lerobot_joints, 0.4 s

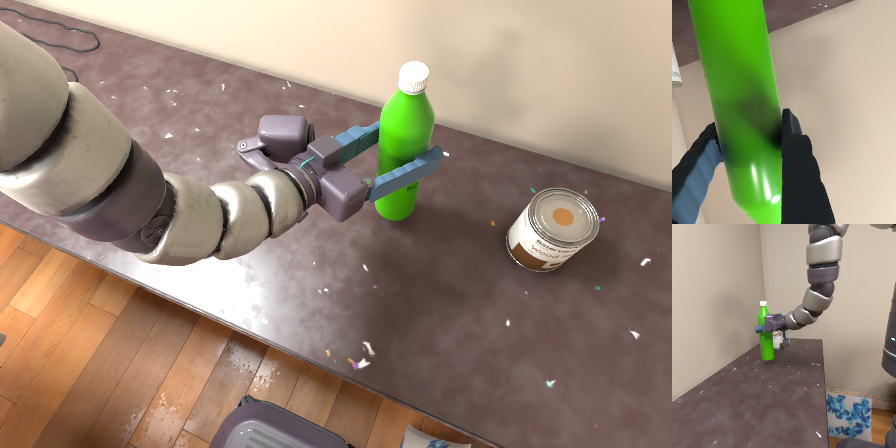R joints 4 25 -25 28 61 -23 15, 718 -46 213, 90 -36 -26, 37 93 -1, 74. Torso joints 329. Camera 314 -151 716, 39 21 -90, 39 -92 -5
{"j1.pos": 4.2, "j2.pos": 25.0, "j3.pos": -25.2, "j4.pos": 27.6, "j5.pos": 61.4, "j6.pos": -23.2, "j7.pos": 15.0, "grip.pos": 64, "t1.pos": 328.9}

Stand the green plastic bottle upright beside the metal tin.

{"j1.pos": 16.7, "j2.pos": 26.1, "j3.pos": -23.5, "j4.pos": 25.3, "j5.pos": 49.8, "j6.pos": -23.3, "j7.pos": 7.6, "grip.pos": 56, "t1.pos": 329.4}
